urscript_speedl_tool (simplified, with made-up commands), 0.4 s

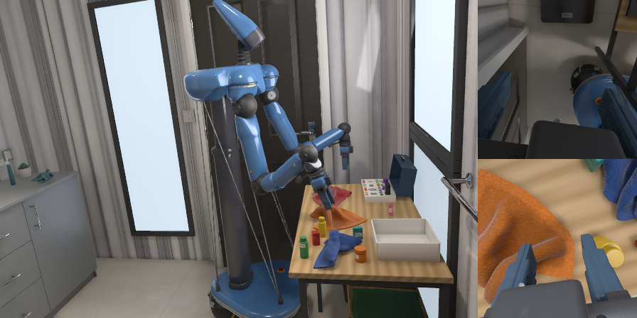R 306 599 1452, 31 94 -13, -39 0 -92, 49. L 575 677 2221, 0 100 0, -32 0 -95, 94. Base. Camera 712, -3 25 97, 99 11 0

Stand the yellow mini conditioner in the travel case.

right: speedl(in_tool([-0.057, 0.140, 0.005, 0.00, 0.01, 0.04]), a=5)
right: rq_move(122)
left: speedl(in_tool([0.000, 0.000, 0.000, 0.00, 0.00, 0.00]), a=5)
left: rq_move(0)
set_base([0.000, 0.000, 0.000])
